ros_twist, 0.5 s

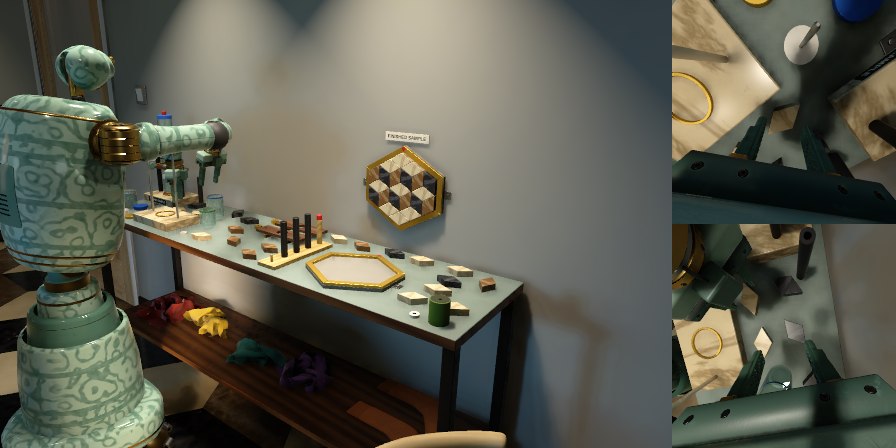R 589 49 894, -1 28 -96, 100 1 -1, 56. L 522 166 820, 0 0 -100, 80 60 0, 48. Base. Camera -605 -1540 1305, 75 60 -29, 63 -78 0

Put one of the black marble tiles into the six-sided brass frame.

right_twist: {linear: {x: 0.036, y: 0.043, z: -0.134}, angular: {x: 0.00, y: -0.01, z: -0.01}}
right_gripper: {position: 0.056}
left_twist: {linear: {x: 0.000, y: 0.000, z: -0.013}, angular: {x: 0.00, y: 0.00, z: 0.00}}
left_gripper: {position: 0.047}
cmd_vel: {linear: {x: 0.000, y: 0.000}, angular: {z: 0.000}}
